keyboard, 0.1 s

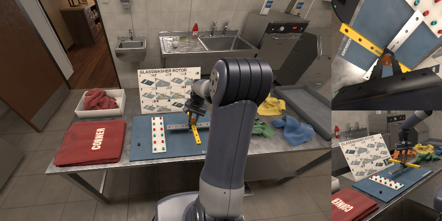R 156 583 511, 0 100 0, -87 0 50, 26. Base. Head -6 45. Camera 706, 0 71 71, 100 0 0

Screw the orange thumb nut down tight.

> e3 x26
